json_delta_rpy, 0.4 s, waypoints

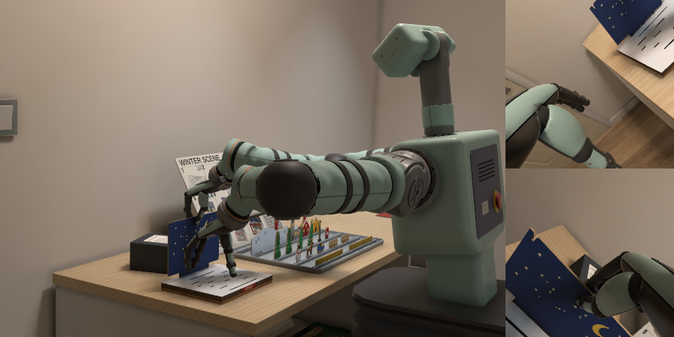R 622 66 152, 9 1 -100, 100 4 9, 0, tips 13 35 104, 17 45 105, 3 45 105. L 403 311 124, -1 0 -100, -100 0 1, 81, tips 13 10 103, 18 -89 104, 3 -90 105. Base. Camera -370 1470 508, 51 -85 -13, -86 -51 4

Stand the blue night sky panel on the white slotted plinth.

{"right": {"position": {"x": -0.4, "y": -0.1, "z": -3.1}, "thumb": {"thumb_x": 2.6, "thumb_y": 12.2, "thumb_z": -4.5}, "index": {"index_x": 0.0, "index_y": -8.8, "index_z": -3.3}, "middle": {"middle_x": 0.3, "middle_y": -3.4, "middle_z": -1.6}}, "left": {"position": {"x": -0.1, "y": 0.2, "z": -0.1}}}
